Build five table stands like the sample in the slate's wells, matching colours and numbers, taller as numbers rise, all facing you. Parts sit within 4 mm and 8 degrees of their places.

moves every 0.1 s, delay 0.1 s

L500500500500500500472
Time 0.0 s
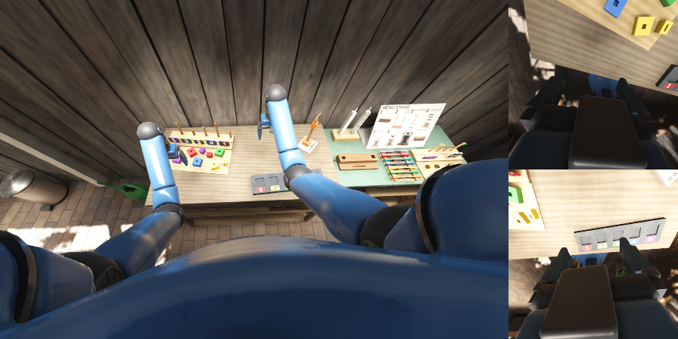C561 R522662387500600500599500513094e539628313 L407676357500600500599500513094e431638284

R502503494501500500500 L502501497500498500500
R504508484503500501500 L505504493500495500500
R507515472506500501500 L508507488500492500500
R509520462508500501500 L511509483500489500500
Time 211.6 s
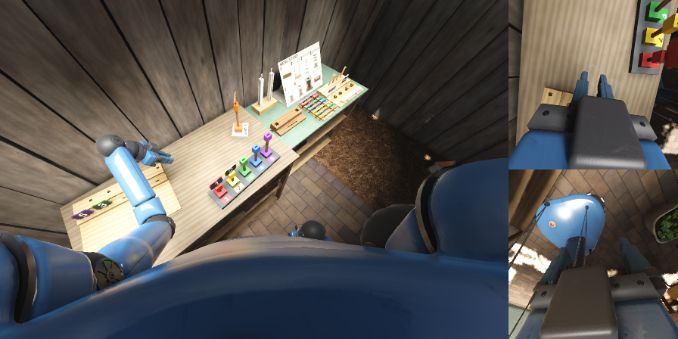C561 R547699273500600501599500513094e570626197 L404662356539587531563500422022e423640275

L452516489498501503500
L452515488498501504500
L452515486497502504500
L452514483496502505500
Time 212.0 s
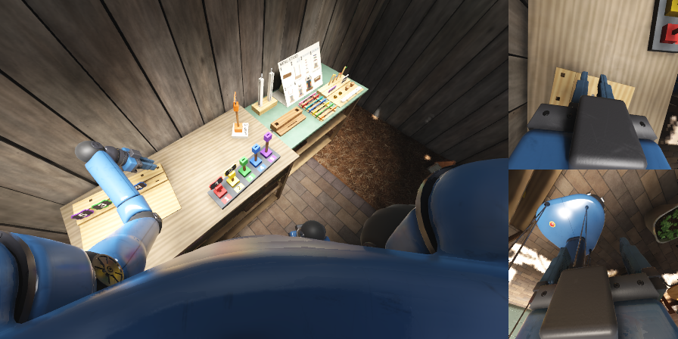C561 R547699273500600501599500513094e570626197 L383669351536589528561500421022e413636277

L452513481496501506500
L453513480496501506500
L453512478496501507500
L453511475495501508500
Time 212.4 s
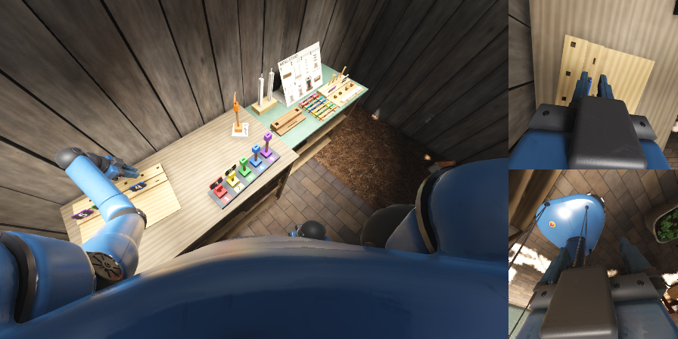C561 R547699273500600501599500513094e570626197 L361676344530593522558500419022e403630279

L454510473494502509500
L456509471493502509500
L456508470493501510500
L457509469493501511500
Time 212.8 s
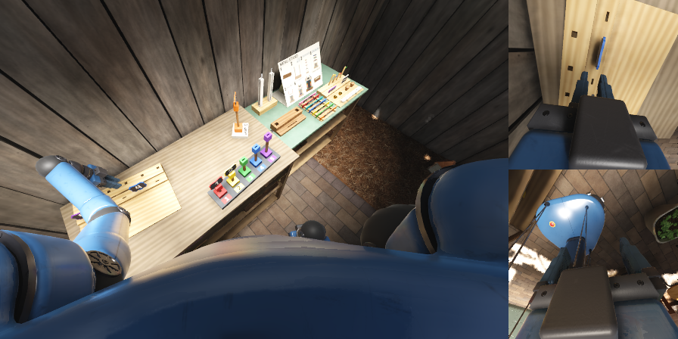C561 R547699273500600501599500513094e570626197 L341680332519597513556500417022e395625278

L460510469494502510500
L466511473495502509500
L474511477495501508500
L483510485497500505500
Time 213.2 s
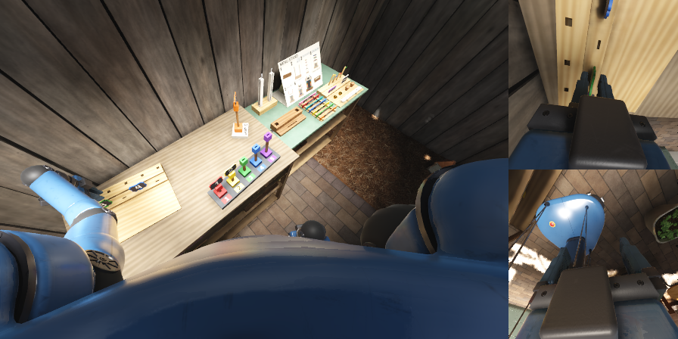C561 R547699273500600501599500513094e570626197 L323685319505600504554500416022e389621276

L492509493498500503500
L497506497
hold
hold
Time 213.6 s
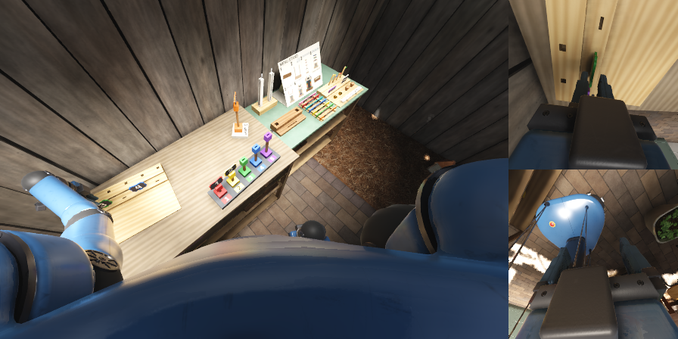C561 R547699273500600501599500513094e570626197 L318689314500600500554500416022e387620275

hold
hold
L500508501
L500516502
L500518501
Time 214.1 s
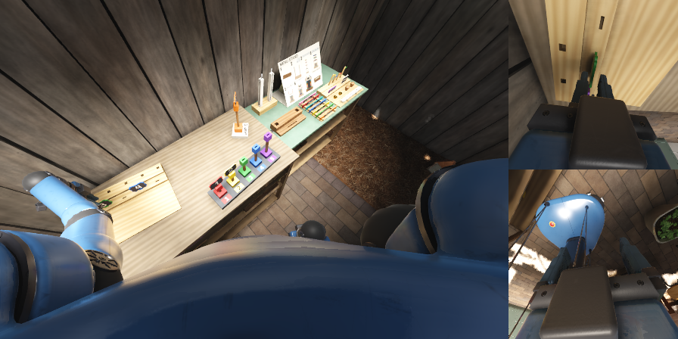C561 R547699273500600501599500513094e570626197 L318690315500600500554500416022e387620275

L500515501
L500511500
L500507500
hold
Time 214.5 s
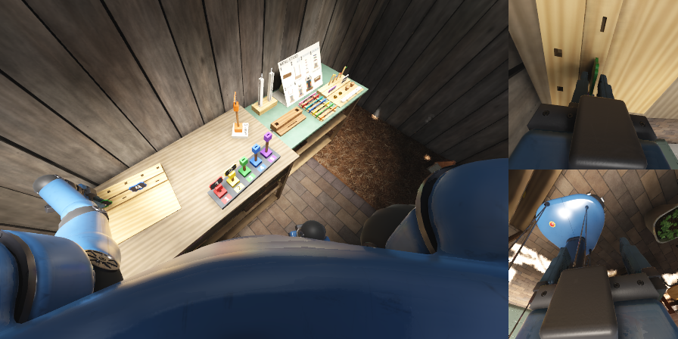C561 R547699273500600501599500513094e570626197 L318697315500600500554500416022e385617276

hold
L500500500501500500479
L500500500
hold
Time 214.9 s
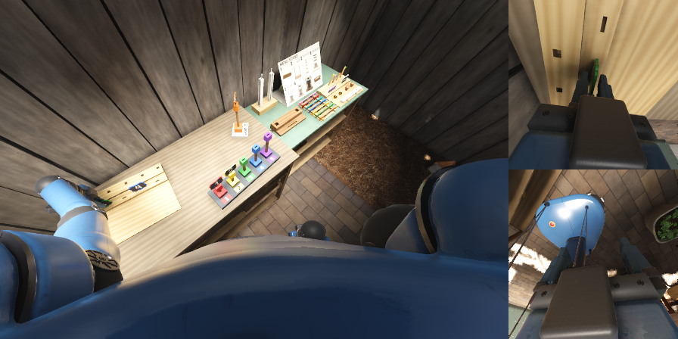C561 R547699273500600501599500513094e570626197 L318698315500600501554501416022e385617276

hold
hold
hold
hold
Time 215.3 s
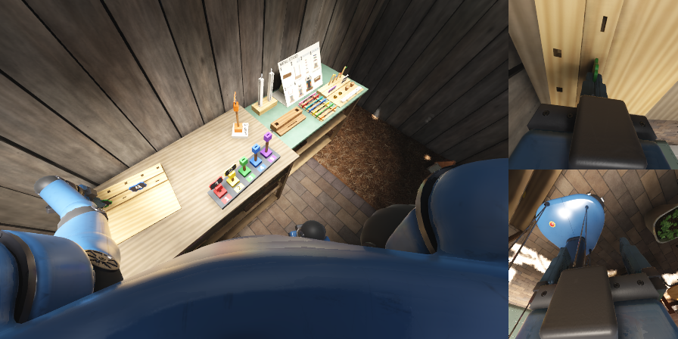C561 R547699273500600501599500513094e570626197 L318698315500600501554501416005e385617276

hold
R500498500 L500499500
R500491500e500491500 L500492500e500491501
R500483500e500482500 L500483500e499481501
R500477500e500478500 L500476500e500478500
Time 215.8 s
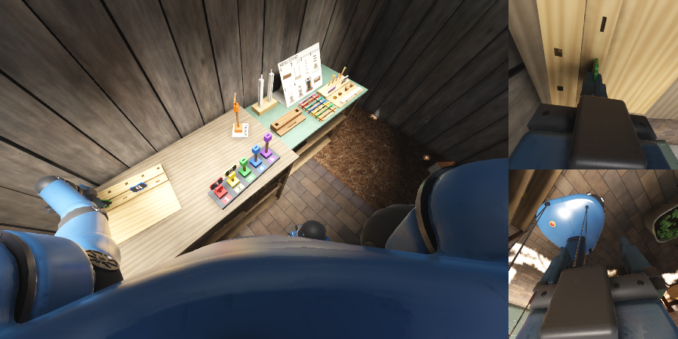C561 R547698273500600501599500513094e570627197 L318698315500600501554501416005e385619276

R500474500e500479500 L501473500e502481499
R500476500e500479500 L501475500e501481500
R500478500e500479500 L500478500e500479500
R500482500e500479500 L500483500e499478501
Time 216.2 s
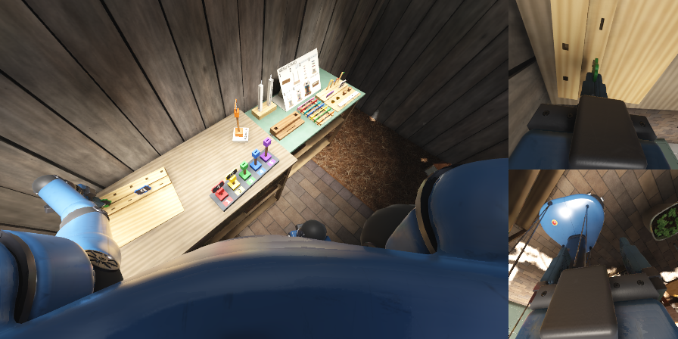C561 R547697273500600501599500513094e570627197 L318696315500600501554501416005e385619276

R500489500e500483501 L500490500e498479502
R500497500 Le498490501
hold
hold
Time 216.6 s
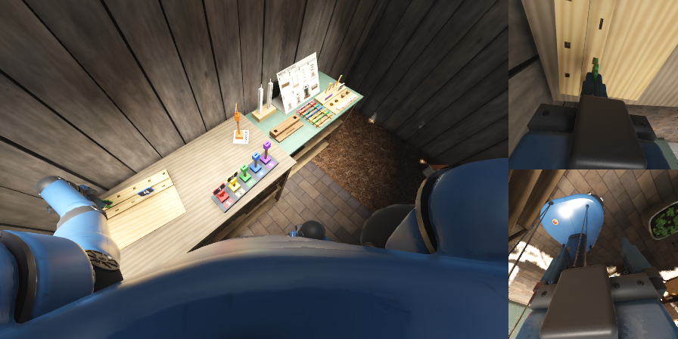C561 R547699273500600501599500513094e570626197 L318698315500600501554501416005e385617276

hold
hold
L508493504500500499500
L518488510501499498500
L531487517502499496500
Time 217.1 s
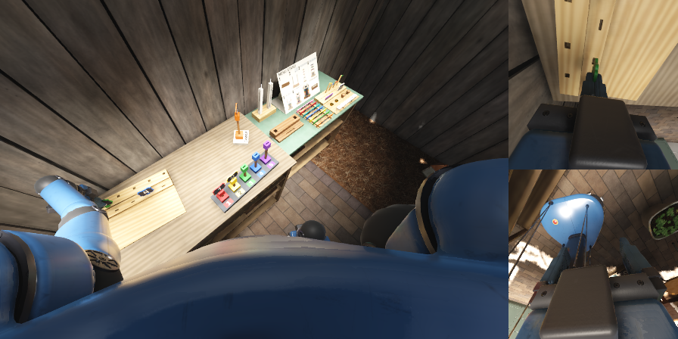C561 R547699273500600501599500513094e570626197 L320697316501600501554501416005e386618276

L541486522503499495500
L548487524504499494500
L550488524504498494500
L550489524504498494500
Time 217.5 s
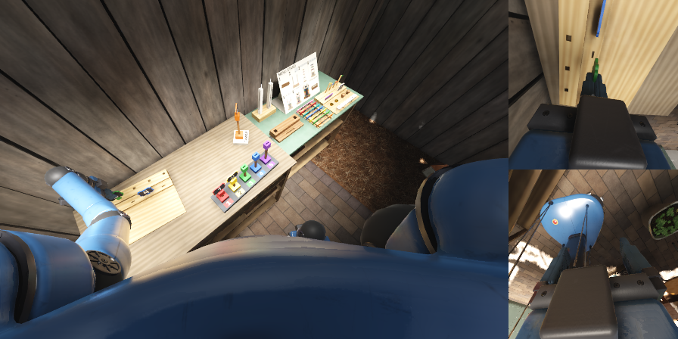C561 R547699273500600501599500513094e570626197 L336691324507600505555501417005e397628275

L550490523504499494500
L550491523503499495500
L551492523503498496500
L551492523502498496500
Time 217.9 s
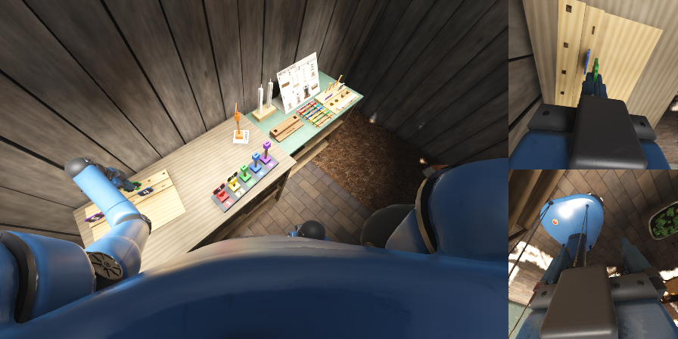C561 R547699273500600501599500513094e570626197 L358686335514598511557501418005e409635275

L550493523502498496500
L550493523
L550494522502499498500
L549495522501498498500
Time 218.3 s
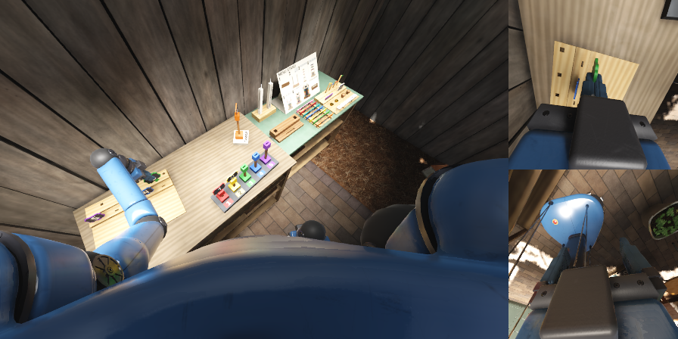C561 R547699273500600501599500513094e570626197 L381683344518597514560501420005e419639274

L549495522501498498500
L550495521
L551495520500499500500
L551495519500498500500
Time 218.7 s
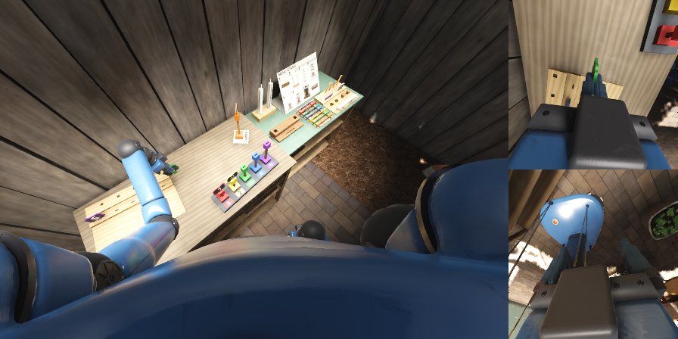C561 R547699273500600501599500513094e570626197 L403681354519597516562500421005e428641275

L551495517500498500500
L551495514499498501500
L552494512499498501500
L552493510498499501500
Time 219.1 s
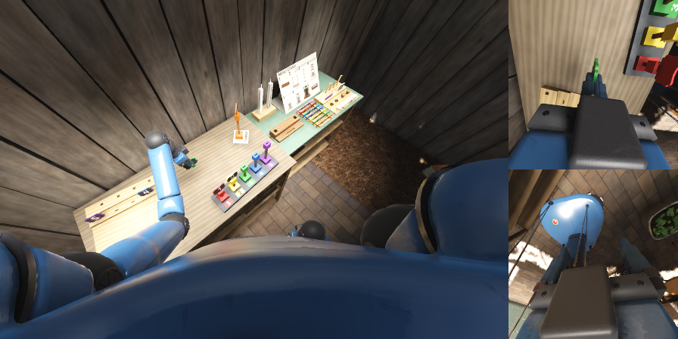C561 R547699273500600501599500513094e570626197 L426679361517597515564501423005e436642277

L552493508498499502500
L553492506498498503500
L553491503497498503500
L552490500496499504500
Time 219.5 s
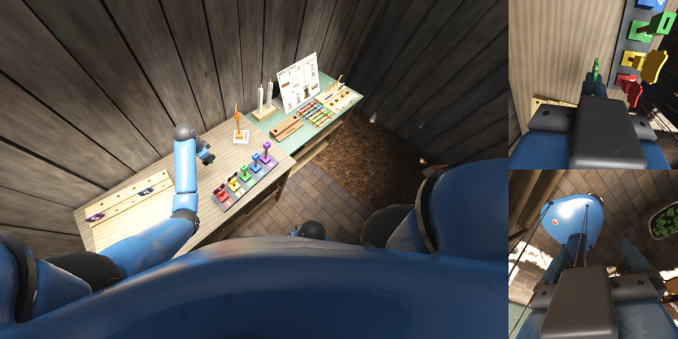C561 R547699273500600501599500513094e570626197 L449676364513598513566501425005e444641280

L552491498495499504500
L552492496495498505500
L550494494495498505500
L544498494496499504500
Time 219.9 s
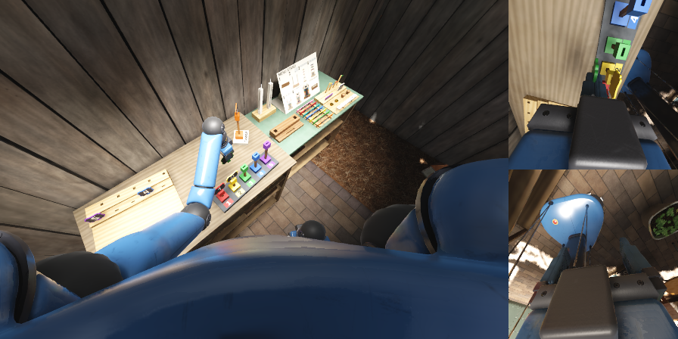C561 R547699273500600501599500513094e570626197 L472672363506600506568501427005e454638285

L536504494497499503500
L523508496498499502500
L511510498
L503507500499500500500
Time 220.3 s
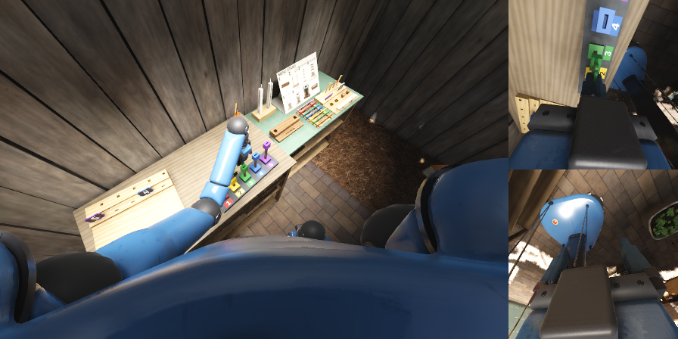C561 R547699273500600501599500513094e570626197 L488674361500600502569501428005e461636287

L500502500
hold
hold
hold
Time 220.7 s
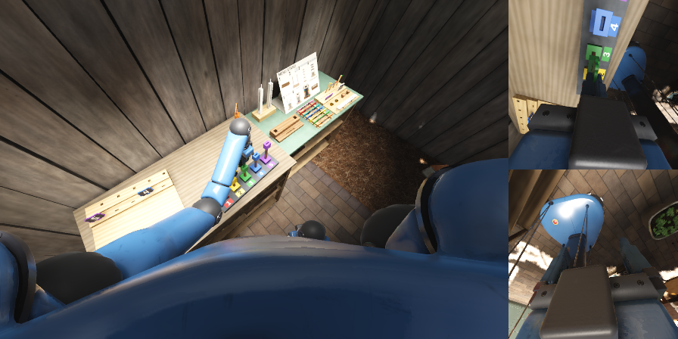C561 R547699273500600501599500513094e570626197 L489675361500600501569500428005e462635287

hold
L500500500
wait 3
L500501500
L500502500
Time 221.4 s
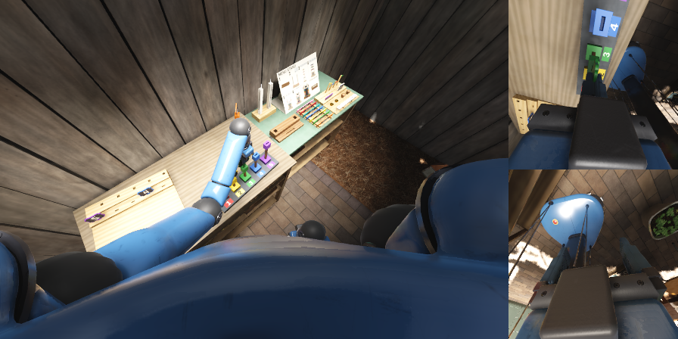C561 R547699273500600501599500513094e570626197 L489675361500600501569500428005e462635287

L499504499
L499505499
L500505500
L500505500
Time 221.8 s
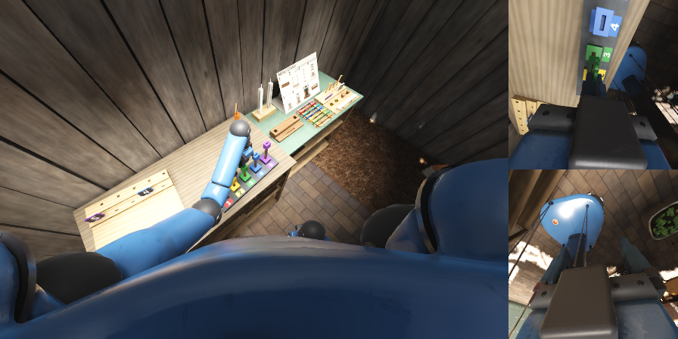C561 R547699273500600501599500513094e570626197 L489677361500600501569500428005e462636287

L500505500
L500506500
L500506500
L500505500
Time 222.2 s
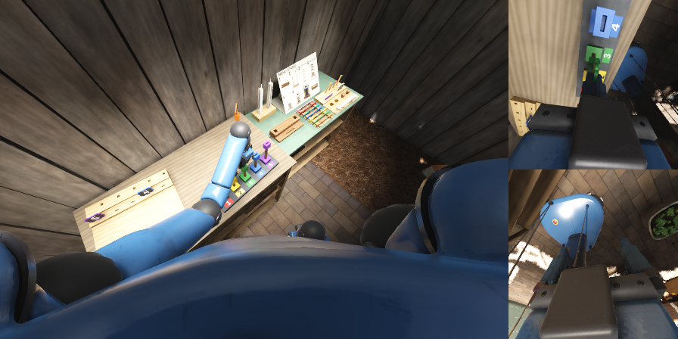C561 R547699273500600501599500513094e570626197 L489680361500600501569500428005e462636287

L500505500
L500505500
hold
hold
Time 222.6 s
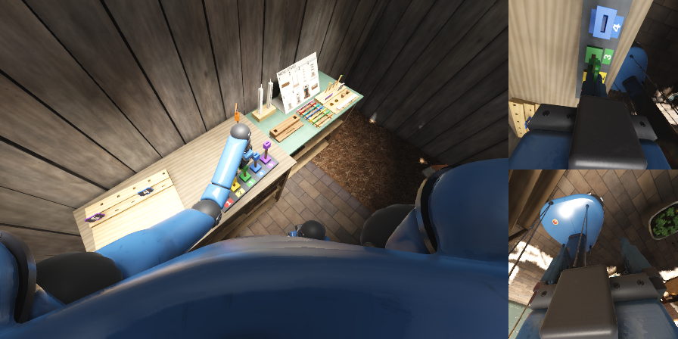C561 R547699273500600501599500513094e570626197 L489682361500600501569500428005e462636286

L500500499500500500513
hold
hold
hold
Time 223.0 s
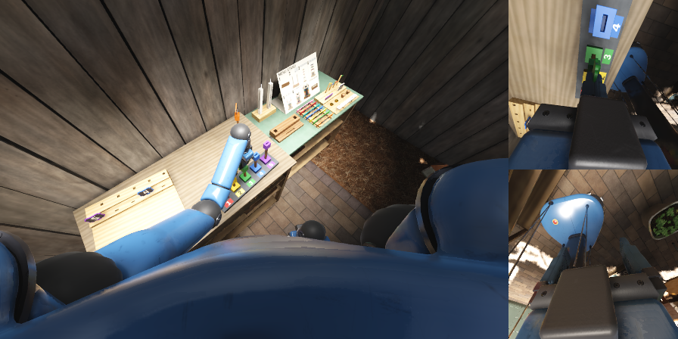C561 R547699273500600501599500513094e570626197 L489682361500600501569500428005e462636286

hold
hold
hold
hold
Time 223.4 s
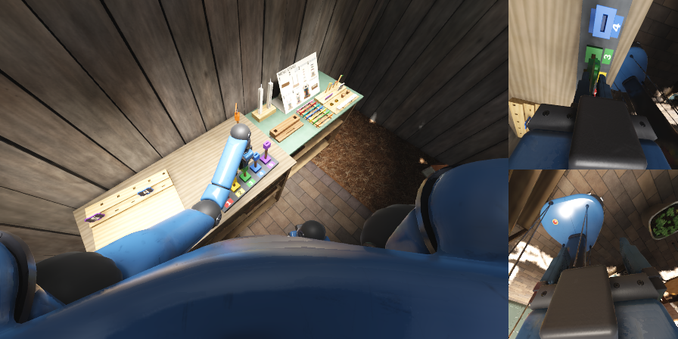C561 R547699273500600501599500513094e570626197 L489682361500600501569500428018e462636286

hold
L500489500
L499478500500500500504
L497477501
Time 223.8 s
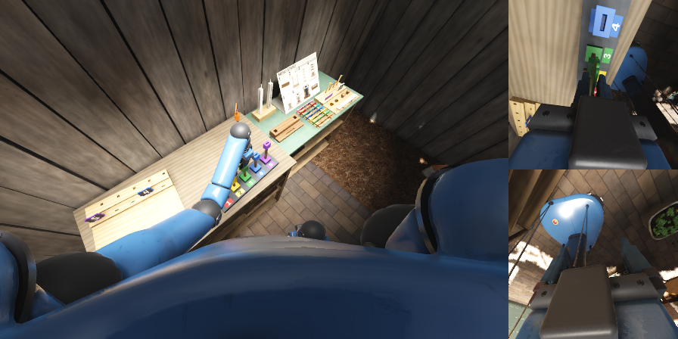C561 R547699273500600501599500513094e570626197 L489679361500600501569500428018e462636286

L492482502501500499500
L480487504502501498500
L468492505503502496500
L458496506504502495500
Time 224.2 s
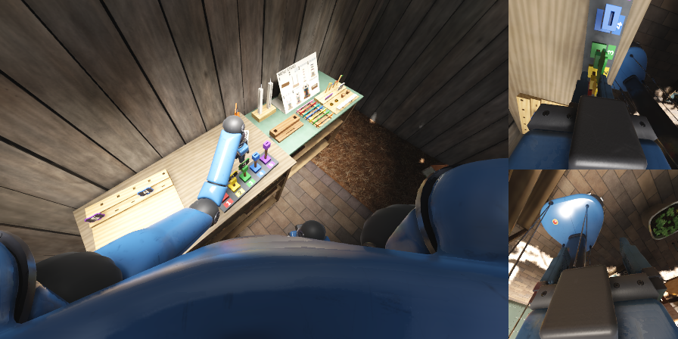C561 R547699273500600501599500513094e569626197 L482672362502600503568500427022e460636287

L452500506505502495500
L450503505505502496500
L450505502504502496500
L450507499503502496500
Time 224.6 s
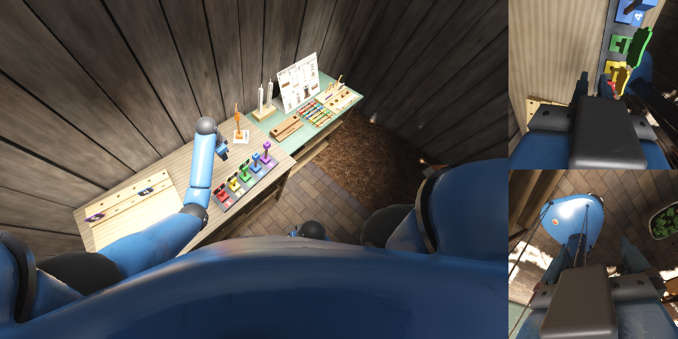C561 R547699273500600501599500513094e570626197 L462672364510599510566500425022e450639284

L451509496503502497500
L452511493503502498500
L452513490502502498500
L453515488502502498500
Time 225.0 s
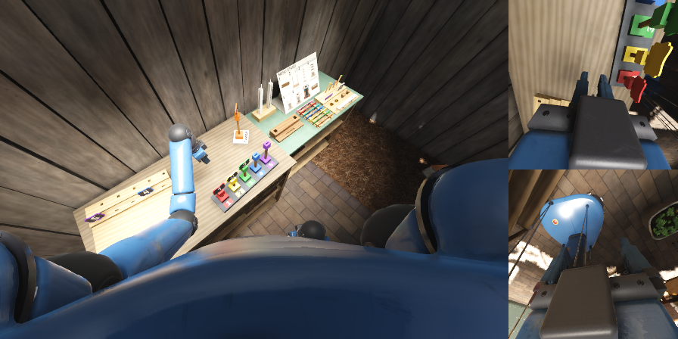C561 R547699273500600501599500513094e570626197 L440677362516598513564500423022e441641279

L454516485502501498500
L455517484501501499500
L455517483501502499500
L455517482501502500500
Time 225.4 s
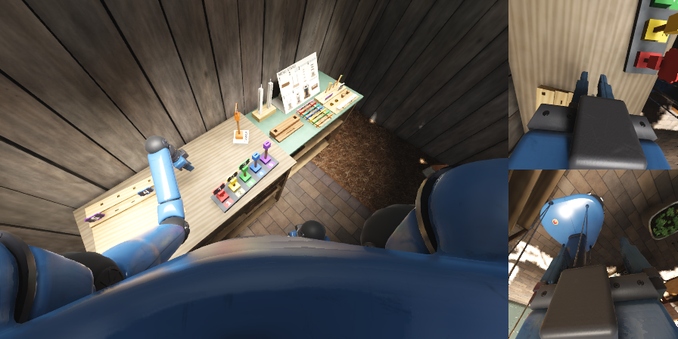C561 R547699273500600501599500513094e570626197 L420684356519597515562500421022e435643274

L455516483500502500500
L455516484500502500500
L454515484500502501500
L453514484
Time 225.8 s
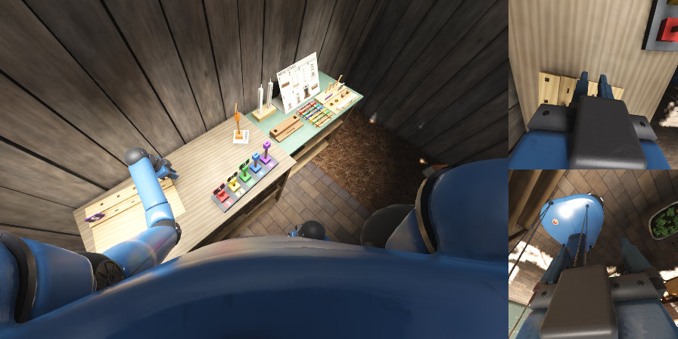C561 R547699273500600501599500513094e570626197 L399691349521597515559500419022e429643272

L452512486499502501500
L451511487499502502500
L451510488499502503500
L451510489498502503500
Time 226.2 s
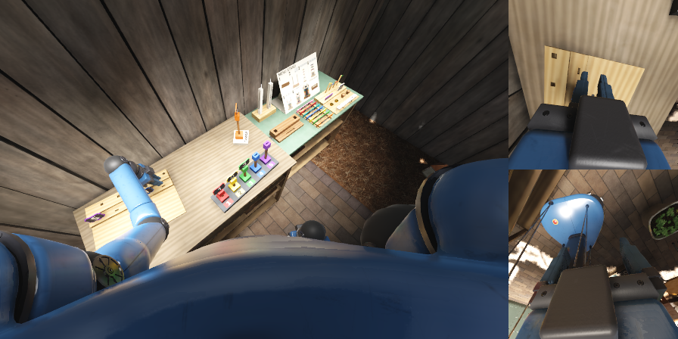C561 R547699273500600501599500513094e570626197 L378697343519597514557500418022e420640274

L453511490498502503500
L460512490498501503500
L468512492499501503500
L480511495499501502500
